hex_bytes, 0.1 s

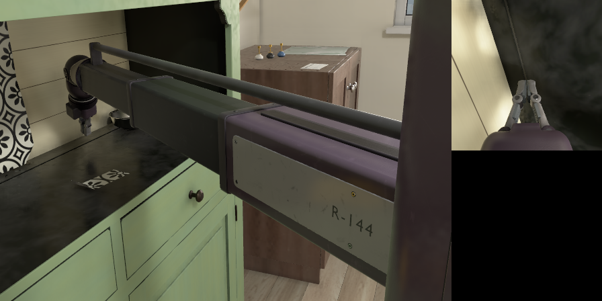R -382 356 1214, -17 88 44, 74 41 -53, 1. Camera 402, -1 33 94, 100 3 0

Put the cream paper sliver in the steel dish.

8FA7E480E8A087071CFF9
